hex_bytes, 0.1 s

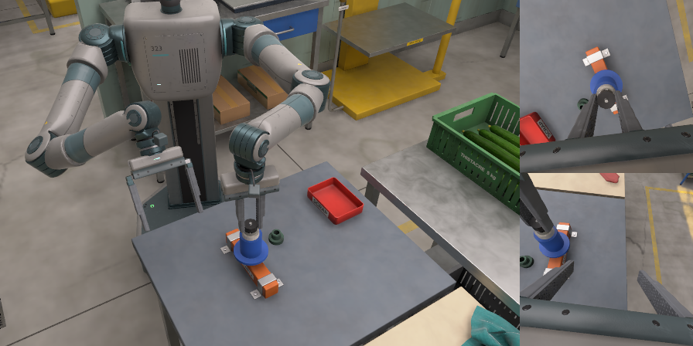R -210 867 813, 27 81 -53, -90 0 -45, 128. L -16 878 799, 1 100 0, -96 1 -27, 34. Base. Camera 1049, 1 66 75, 100 -1 0

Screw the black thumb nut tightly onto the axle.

80080080080080080000080080080080080496AD0B800800800
